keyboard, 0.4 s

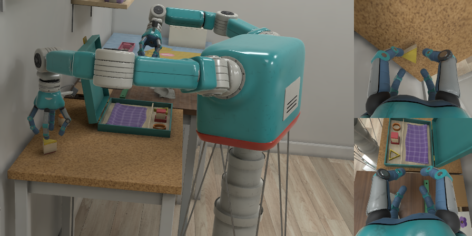R -73 459 1981, -9 70 -71, -76 41 50, 46, tips 0 -30 123, 29 0 123, 0 30 123, -30 0 123. L -321 565 1378, 0 100 0, 100 0 5, 55, tips 0 34 123, 34 0 123, 0 -34 123, -34 0 123. Base. Camera 634, 3 33 94, 100 -10 0

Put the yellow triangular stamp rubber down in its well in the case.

L> a1 f23 e1
